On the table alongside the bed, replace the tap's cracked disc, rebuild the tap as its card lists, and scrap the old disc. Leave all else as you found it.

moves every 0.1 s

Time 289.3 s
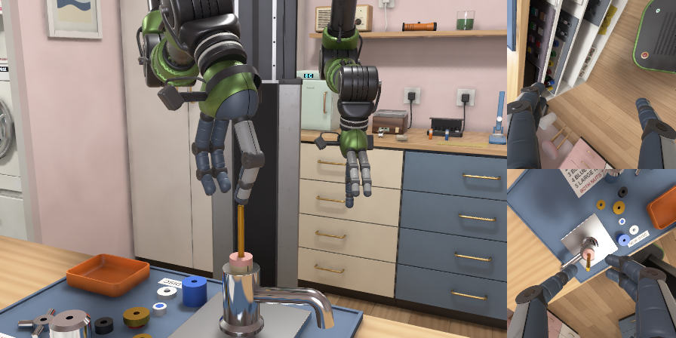C512 R495539402500600500444500583040t500471645i512528647m488528647e461501498 L555571502498590456503544590126t500575645i512426647m488426647e559503597

hold
hold
hold
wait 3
R499500502
R498500502
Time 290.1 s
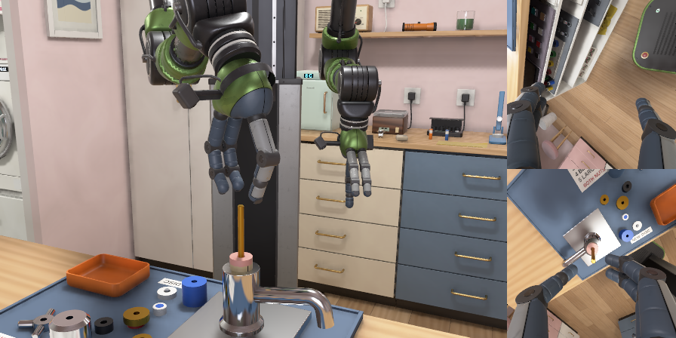C512 R498538401500600500443500582040t500471645i512528647m488528647e463500497 L555571502498590456503544590126t500575645i512426647m488426647e559503597

hold
hold
hold
hold
R500509501
R500520501
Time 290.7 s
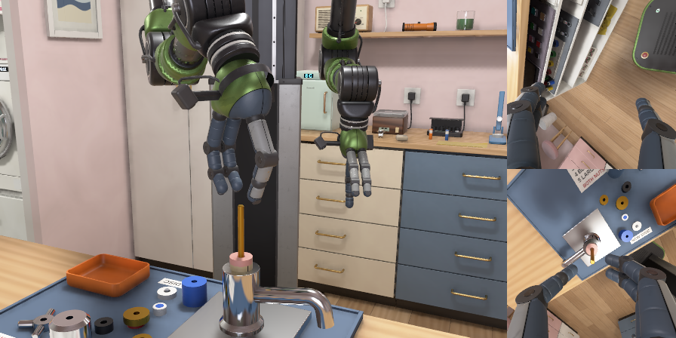C512 R497539402500600500443500582040t500471645i512528647m488528647e462501497 L555571502498590456503544590126t500575645i512426647m488426647e559503597

R500533501
R500541501
R499544501
R499542501
R499534501
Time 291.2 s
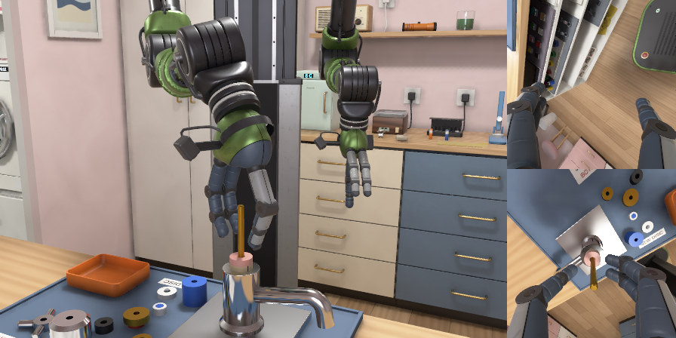C512 R497555401500600500443500582040t500471645i512528647m488528647e462502499 L555571502498590456503544590126t500575645i512426647m488426647e559503597

R500525502
R500514502
hold
hold
R499499501
hold
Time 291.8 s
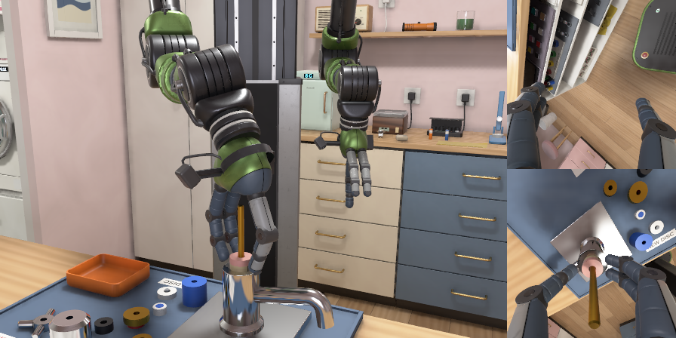C512 R497562402500600500443500582040t500471645i512528647m488528647e462502499 L555571502498590456503544590126t500575645i512426647m488426647e559503597

hold
Rt500505500i500495500m500495500
hold
Ri500495500m500495500
Rt500505500i500495500m500495500
Rt500505500i500495500m500495500
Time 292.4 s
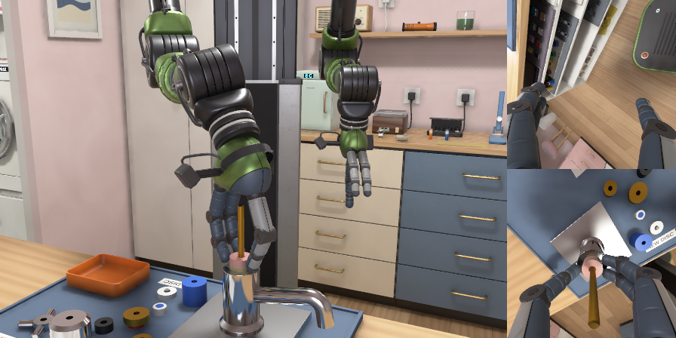C512 R497562402500600500443500582029t500476645i512522647m488522647e462502499 L555571502498590456503544590126t500575645i512426647m488426647e559503597

Ri500495500m500495500
Rt500499500i500495500m500495500
Rt500502499i500498499m500499499
Rt500506498i500497498m500497498
Rt500510497i500495498m500495498
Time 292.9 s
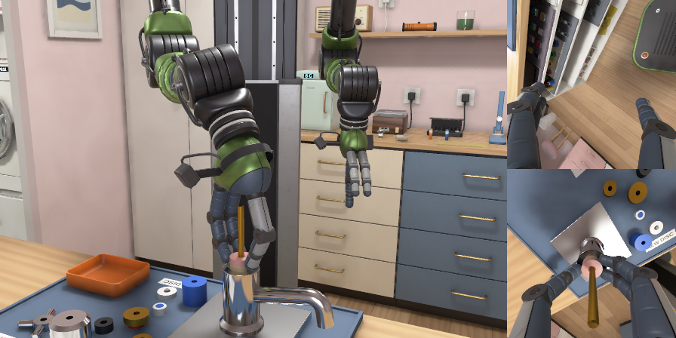C512 R497561402500600500443500582024t500478645i512519647m488519646e462502499 L555571502498590456503544590126t500575645i512426647m488426647e559503597

Ri500494498m500494498
hold
R500493501t500507498i500493498
R500481501
R500468501
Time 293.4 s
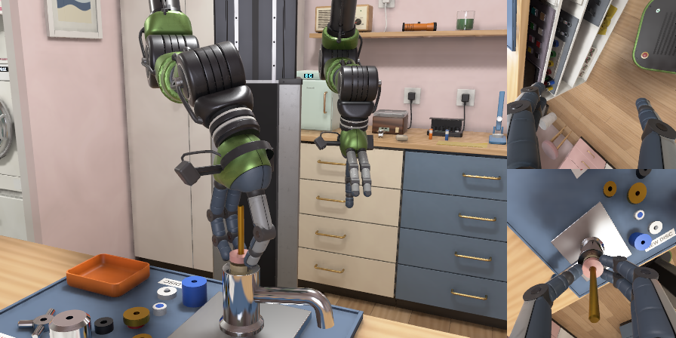C512 R497561402500600500443500582022t500480645i512520646m488519646e462502499 L555571502498590456503544590126t500575645i512426647m488426647e559503597

R499460501
R499455501
R499454501
R498454501
R494455501
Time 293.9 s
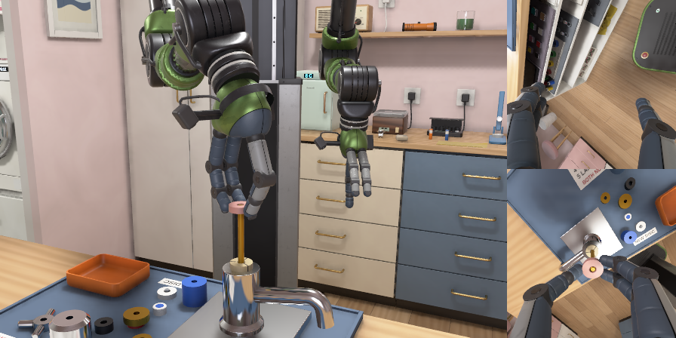C512 R497542402500600499443500582022t500480645i512520646m488519646e462501498 L555571502498590456503544590126t500575645i512426647m488426647e559503597

R481467502
R461487503
R443513504
R435534504
R434549504
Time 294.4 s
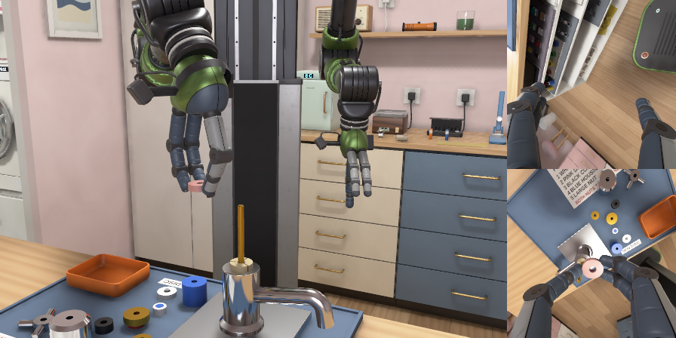C512 R482539402500600500443500582022t500480645i512520646m488519646e456503500 L555571502498590456503544590126t500575645i512426647m488426647e559503597

R436557504
R440559504
R443557504
R451550504
R460540504
